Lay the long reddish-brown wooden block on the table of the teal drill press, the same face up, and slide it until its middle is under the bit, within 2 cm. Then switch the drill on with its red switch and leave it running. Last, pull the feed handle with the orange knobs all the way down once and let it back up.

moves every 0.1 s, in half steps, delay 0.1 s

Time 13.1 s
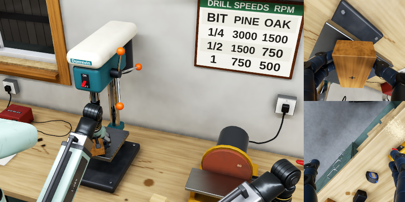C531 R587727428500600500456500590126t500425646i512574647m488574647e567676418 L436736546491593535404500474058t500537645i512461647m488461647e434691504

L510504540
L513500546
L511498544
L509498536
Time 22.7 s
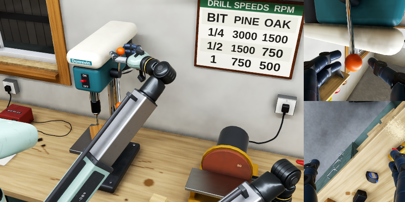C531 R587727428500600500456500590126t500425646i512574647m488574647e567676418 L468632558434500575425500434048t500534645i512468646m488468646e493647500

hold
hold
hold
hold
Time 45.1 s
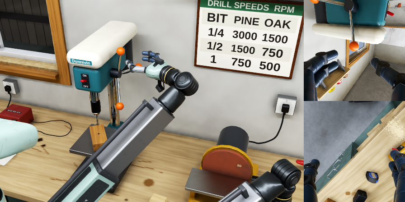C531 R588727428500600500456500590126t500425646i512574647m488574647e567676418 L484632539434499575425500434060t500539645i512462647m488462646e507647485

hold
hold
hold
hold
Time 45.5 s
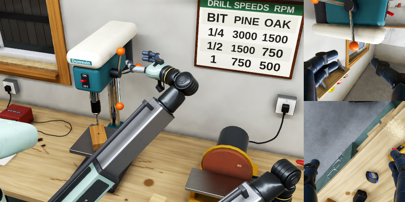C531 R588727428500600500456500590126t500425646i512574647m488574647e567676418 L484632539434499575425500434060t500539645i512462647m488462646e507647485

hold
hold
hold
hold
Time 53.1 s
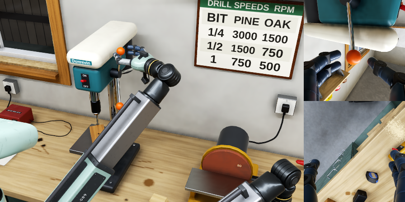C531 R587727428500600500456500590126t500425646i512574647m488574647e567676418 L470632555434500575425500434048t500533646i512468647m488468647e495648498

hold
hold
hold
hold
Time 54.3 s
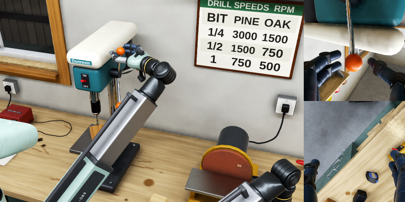C531 R587727428500600500456500590126t500425646i512574647m488574647e567676418 L468632558434500575425500434046t500532646i512469647m488469646e493648500

L499500499497502500500t500488500i500512500m500512500
Lt500497499i500502499m500502499
Lt500491497i500506498m500505498
L500498500500500500500t500484493i500512495m500512495
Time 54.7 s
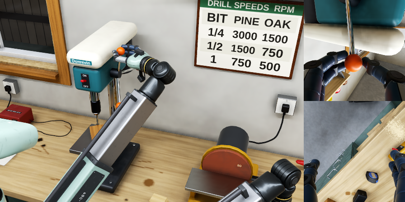C531 R588727428500600500456500590126t500425646i512574647m488574647e567676418 L468632558434500575425500434024t500521646i512480647m488480647e493647500

L500498500503500500500t500480491i500516494m500516494
L499502490509500497500
L496506481517500495500t500480492i500515495m500515495
L494514470526500490500t500481492
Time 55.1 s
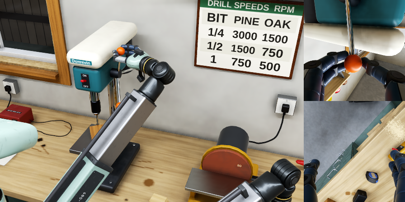C531 R587727428500600500456500590126t500425646i512574647m488574647e567676418 L467632558434499575425501434020t500519645i512481646m488481646e492648500

L490518463533500488500
L490524460539500486500m500516495
L490528460541500486500
L490530460541500486500
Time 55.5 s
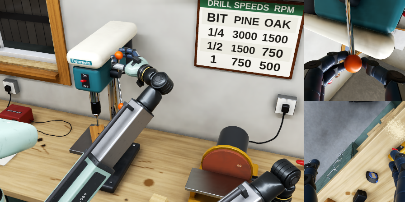C531 R587727428500600500456500590126t500425646i512574647m488574647e567676418 L466635552434490575425517436020t500519645i512481646m488481646e490656495

L490532463541500486500
L491534464541500486500
L493536469540500487500
L494532473534500487500
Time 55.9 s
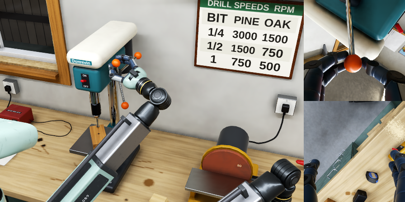C531 R587727428500600500456500590126t500425646i512574647m488574647e567676418 L463640546433478571427539443020t500519645i512481646m488481646e488668491

L496528479527498491500
L498516486516498493500
L500508492
L502502496503500497500
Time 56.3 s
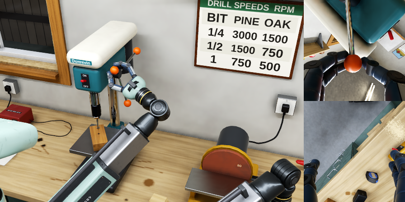C531 R587727428500600500456500590126t500425646i512574647m488574647e567676418 L462645543431470566430552451020t500519645i512481646m488481646e487676490

hold
hold
hold
hold
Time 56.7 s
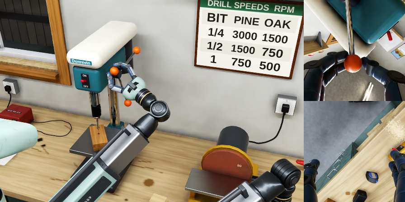C531 R587727428500600500456500590126t500425646i512574647m488574647e567676418 L462645543431470566431554452020t500519645i512481646m488481646e487677490

hold
hold
hold
hold
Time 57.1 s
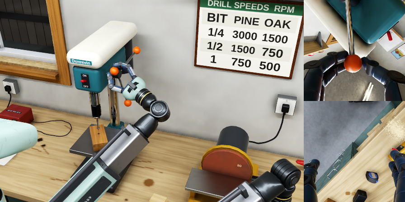C531 R587727428500600500456500590126t500425646i512574647m488574647e567676418 L462645543431470566431554452020t500519645i512481646m488481646e487677490

hold
hold
hold
hold
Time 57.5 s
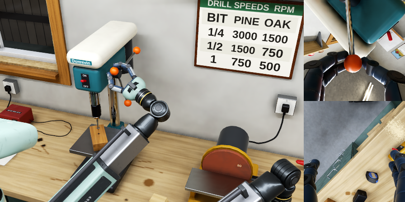C531 R587727428500600500456500590126t500425646i512574647m488574647e567676418 L462645543431470566431554452020t500519645i512481646m488481646e487677490

hold
hold
hold
hold
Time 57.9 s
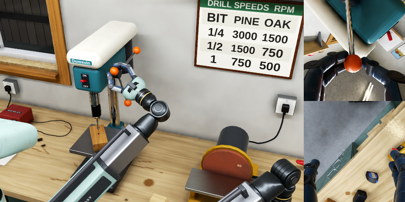C531 R587727428500600500456500590126t500425646i512574647m488574647e567676418 L462645543431470566431554452020t500519645i512481646m488481646e487677490

hold
hold
hold
hold
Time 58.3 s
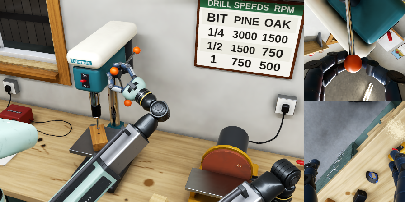C531 R587727428500600500456500590126t500425646i512574647m488574647e567676418 L462645543431470566431554452020t500519645i512481646m488481646e487677490

hold
hold
hold
hold
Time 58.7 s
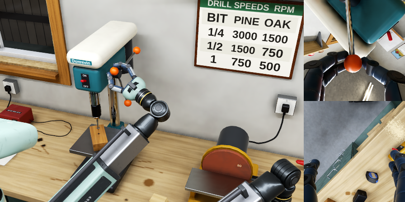C531 R587727428500600500456500590126t500425646i512574647m488574647e567676418 L462645543431470566431554452020t500519645i512481646m488481646e487677490

hold
hold
hold
hold
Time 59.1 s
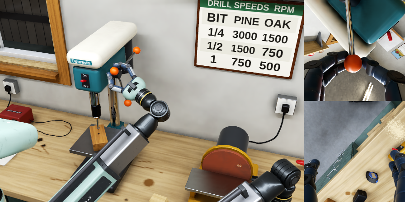C531 R587727428500600500456500590126t500425646i512574647m488574647e567676418 L462645543431470566431554452020t500519645i512481646m488481646e487677490

hold
hold
hold
hold
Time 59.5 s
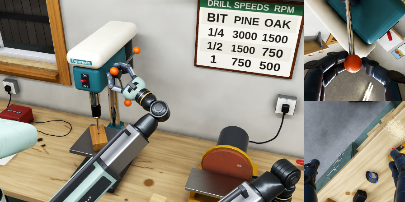C531 R587727428500600500456500590126t500425646i512574647m488574647e567676418 L462645543431470566431554452020t500519645i512481646m488481646e487677490

hold
hold
hold
hold
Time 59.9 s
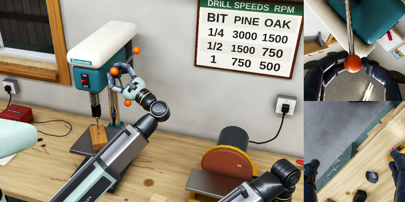C531 R587727428500600500456500590126t500425646i512574647m488574647e567676418 L462645543431470566431554452020t500519645i512481646m488481646e487677490

hold
hold
hold
hold
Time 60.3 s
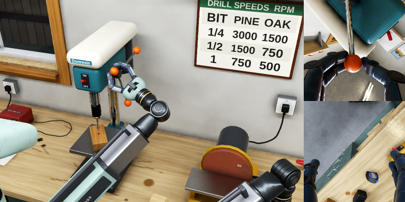C531 R587727428500600500456500590126t500425646i512574647m488574647e567676418 L462645543431470566431554452020t500519645i512481646m488481646e487677490

Lm500517493
hold
hold
hold
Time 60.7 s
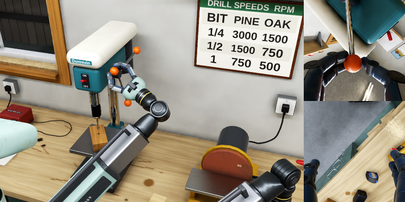C531 R587727428500600500456500590126t500425646i512574647m488574647e567676418 L462645543431470566431554452020t500519645i512482646m488481646e487677490

hold
hold
hold
hold
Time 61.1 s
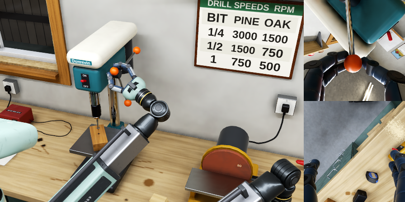C531 R587727428500600500456500590126t500425646i512574647m488574647e567676418 L462645543431470566431554452020t500519645i512482646m488481646e487677490

hold
L504490502491500503500
L507482507484500507500
L508472514473500509500
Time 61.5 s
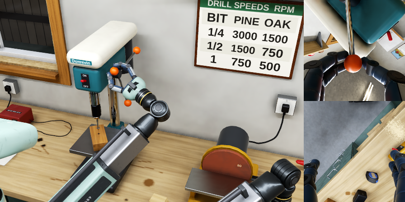C531 R587727428500600500456500590126t500425646i512574647m488574647e567676418 L462645543431470566431553451020t500519645i512482646m488481646e487676490

L511466520466500513500
L512462527461500514500
L515462530459500514500
L514464533459500514500
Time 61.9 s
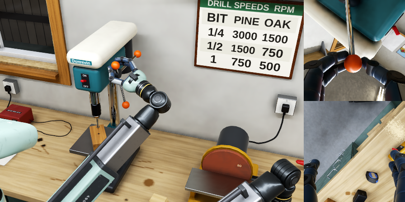C531 R587727428500600500456500590126t500425646i512574647m488574647e567676418 L463640546432478570428538443020t500519645i512482646m488481646e488668491

L514466533459500514500
L514470536459500514500
L516472537460500513500
L514478533464500512500
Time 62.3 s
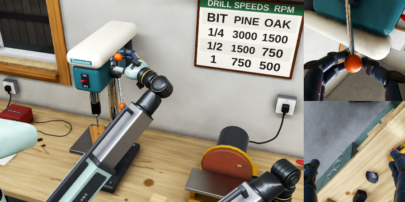C531 R587727428500600500456500590126t500425646i512574647m488574647e567676418 L466635553434490574425517436020t500519645i512482646m488482646e490656496

L512484527473502509500
L509490516484502507500
hold
L503498500496500501500
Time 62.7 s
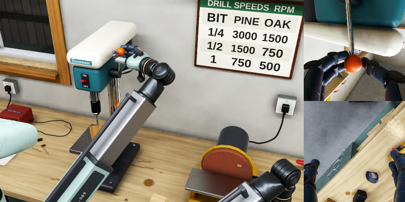C531 R587727428500600500456500590126t500425646i512574647m488574647e567676418 L467632558434499575425501434020t500519645i512482646m488482646e492648500

hold
hold
hold
hold
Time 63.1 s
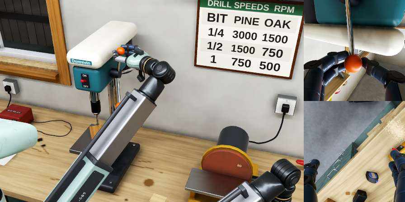C531 R587727428500600500456500590126t500425646i512574647m488574647e567676418 L467632558434500575425500434020t500519645i512482646m488482646e492647500

hold
hold
hold
hold
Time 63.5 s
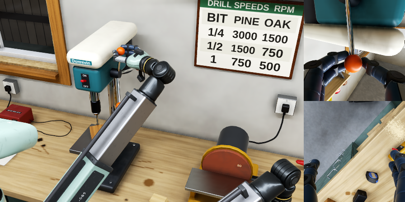C531 R587727428500600500456500590126t500425646i512574647m488574647e567676418 L467632558434500575425500434020t500519645i512482646m488482646e492647500

Lt500486495i500511496m500512496
Lt500495499i500504499m500504499
Lt500501500i500499500m500499500
Lt500503500i500497500m500497500
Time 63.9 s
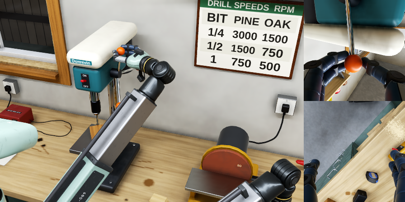C531 R587727428500600500456500590126t500425646i512574647m488574647e567676418 L468632558434500575425500434021t500520645i512482646m488481646e493647500

Lt500504500i500495500m500495500
Lt500517500i500482500m500482500
Lt500518500i500483500m500483500
Lt500513500m500488500
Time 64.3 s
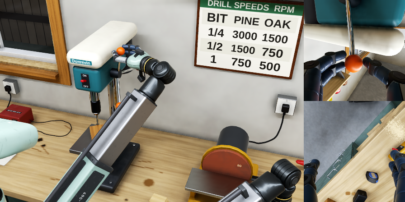C531 R588727428500600500456500590126t500425646i512574647m488574647e567676418 L468632558434501575425500434035t500527646i512475647m488474646e493647500

Lt500505500
Li500498500
hold
hold
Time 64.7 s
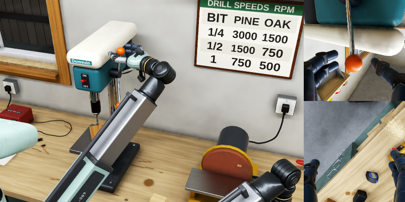C531 R588727428500600500456500590126t500425646i512574647m488574647e567676418 L468632558434501575425500434059t500539646i512462646m488463646e493647500

hold
hold
L501498499
L509498489
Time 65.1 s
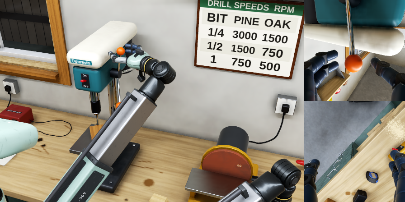C531 R587727428500600500456500590126t500425646i512574647m488574647e567676418 L468632558434501575425500434059t500539646i512462646m488463646e493647500

L519498477
L535498459
L550498442
L562498431
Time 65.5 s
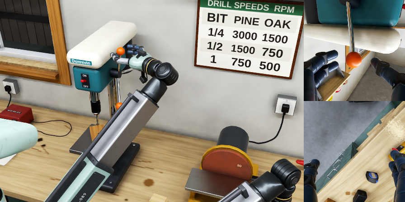C531 R587727428500600500456500590126t500425646i512574647m488574647e567676418 L471632554434500575425500434059t500539646i512462646m488463646e495647497

L563498427
L556498437
L543498452
L524498472
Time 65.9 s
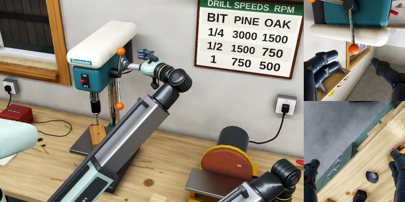C531 R588727428500600500456500590126t500425646i512574647m488574647e567676418 L481632543434500576424500434059t500539646i512462646m488463646e504647487

hold
hold
hold
hold
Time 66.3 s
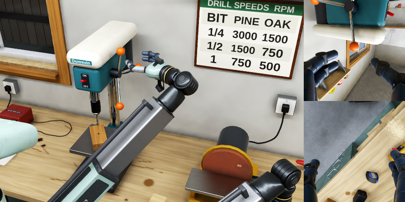C531 R588727428500600500456500590126t500425646i512574647m488574647e567676418 L484632539434500575425500434059t500539646i512462646m488463646e507647484

hold
hold
hold
hold
